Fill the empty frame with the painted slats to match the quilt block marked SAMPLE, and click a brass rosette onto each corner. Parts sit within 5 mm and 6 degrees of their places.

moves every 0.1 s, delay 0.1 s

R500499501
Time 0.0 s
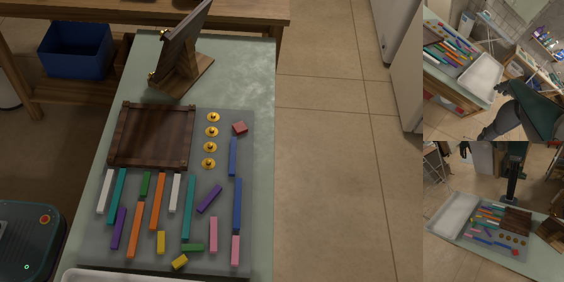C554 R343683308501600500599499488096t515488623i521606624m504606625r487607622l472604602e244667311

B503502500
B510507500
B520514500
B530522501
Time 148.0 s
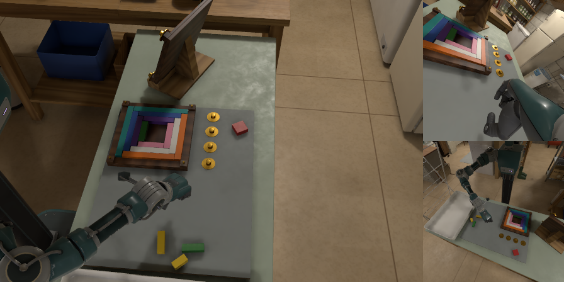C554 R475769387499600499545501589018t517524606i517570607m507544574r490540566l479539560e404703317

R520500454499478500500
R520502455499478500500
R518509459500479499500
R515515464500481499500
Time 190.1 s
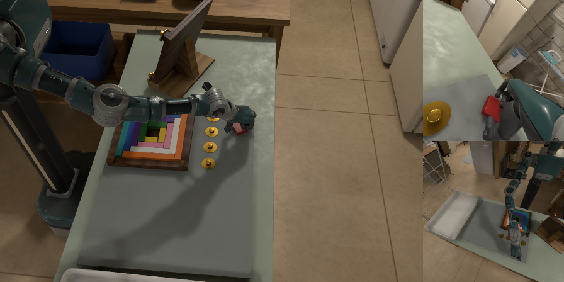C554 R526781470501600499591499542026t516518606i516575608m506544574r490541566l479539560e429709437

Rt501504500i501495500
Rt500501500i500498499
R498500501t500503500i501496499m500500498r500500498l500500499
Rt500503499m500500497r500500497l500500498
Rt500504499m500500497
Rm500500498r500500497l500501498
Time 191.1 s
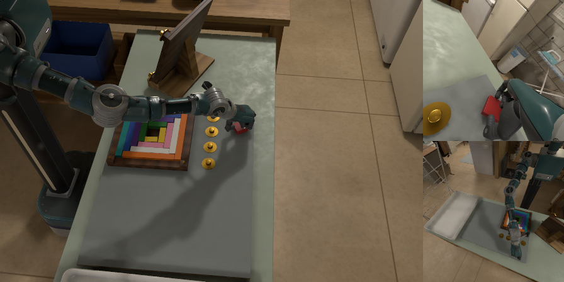C554 R526776470501600499591499542024t516520606i516573608m506544570r490540562l479540556e428705432

R463473496503508499500
R450480495504509499500t500508498i501492498m500500498r500501498
R444488495504510499500
R442495496503510499500t501510497i502490497m500500498r500501498l501501499
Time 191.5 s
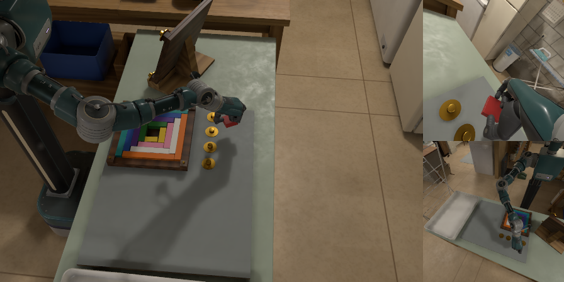C554 R511766469503600502595496532024t516520607i516573608m507544568r490541560l478540554e419700410

R443499497503511499500
R443500496504511499500t501511497i502489496m500501498r500501498l500501498e469508469
R443500496504510499500e468507471
R443500495503510499500t501512496i502488495m500501498r500500498e468507474
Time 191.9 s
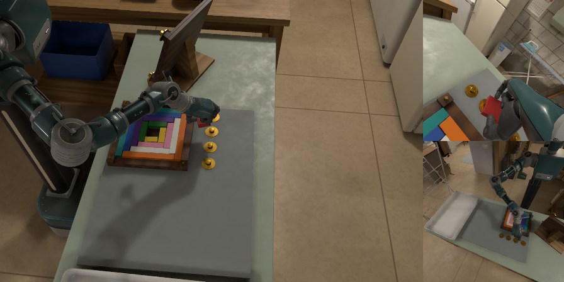C554 R488766467507600507598492517024t517520607i517573608m507545565r490542558l478541553e406703396

R443500496503510499500
R443501496503511498500
R446503496503510498500m500500499r499501499l500501499
R451507496502510498500
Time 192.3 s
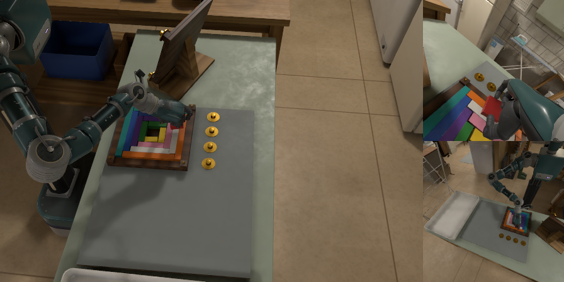C554 R466766465511599510599489502024t517520607i518573608m507545564r490542557l478541552e393708388

R461509497502509498500e479508492
R471510499502507499500
R482506500501505499500
R491504501
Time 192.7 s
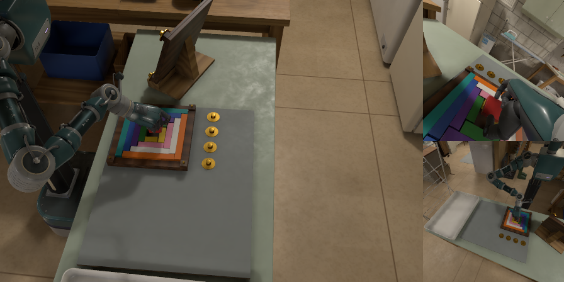C554 R451769464515598512599487490024t517520607i518573608m507545563r489543556l478542551e386711386

R497501501
hold
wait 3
R500500501
hold
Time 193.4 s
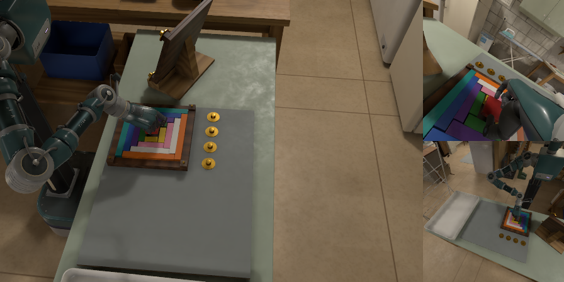C554 R450770464515598511598486489024t517520607i518573608m507545563r489543556l478542551e386711386

R500500501
hold
hold
R499502501504498500500
R500505500509497499500
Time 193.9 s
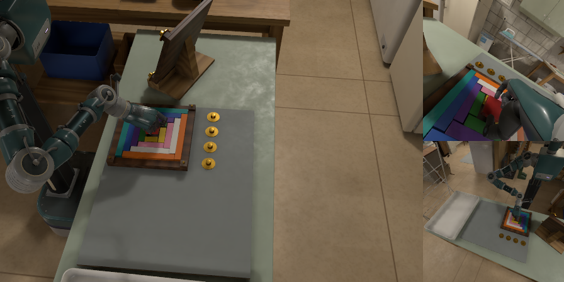C554 R450770464515598513599486490024t517520607i518573608m507545563r489543556l478542551e385711385

R500507499511496499500
R499506499511496499500
R497504499507498499500
R496503498502499500500
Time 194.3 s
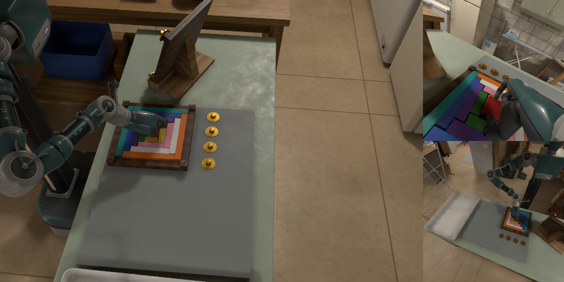C554 R450773463515595527599486493024t517520607i518573608m507545563r489543556l478542551e379710382

R496504500497499503500
R499506502493499507500
R502507504491500509500
R503506504491500509500
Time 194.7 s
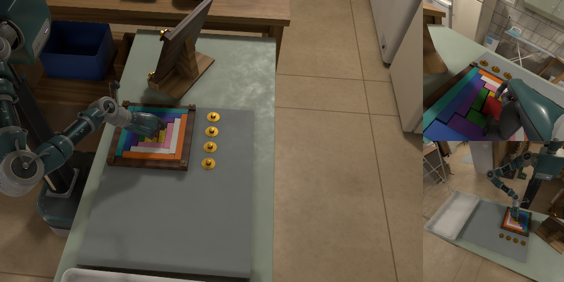C554 R450775463507598520600494494024t517520607i518573608m507545563r489543556l478542551e383710384

R501505503494500506500
hold
R499501500
hold
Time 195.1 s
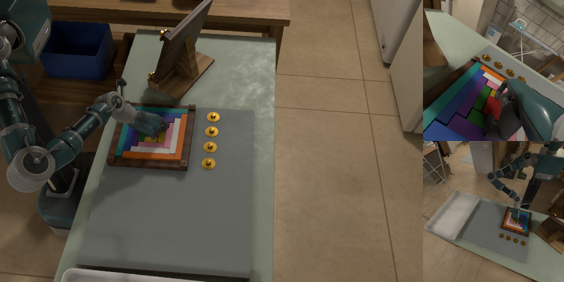C554 R450777464502599515600499494024t517520607i518573608m507545563r489543556l478542551e387710386

hold
hold
Rt500506498i500494498
Rt499500500i500499500
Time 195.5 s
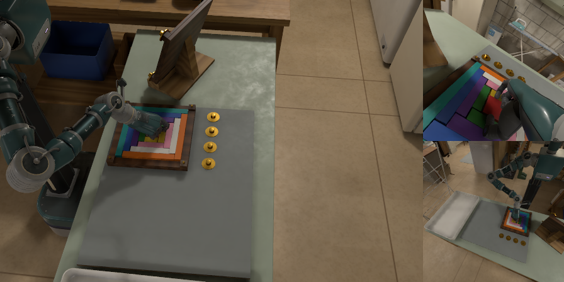C554 R450777464502599515600499494024t517520607i517573608m507545563r489543556l478542551e387710386

Rt500499500i500501500
Rt499498500i500502500
Rt499497500i500503500
Rt498496501i500503500
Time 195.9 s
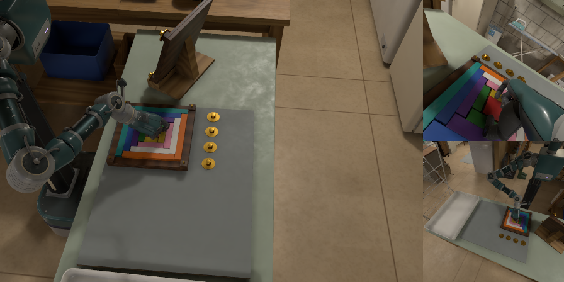C554 R450777464502599515600499494027t517518606i517575608m507545563r489543556l478542551e387710386

Rt498496501i500503500
Rt499496501
R499501501t499496501
Rt500496500
hold
R499502501
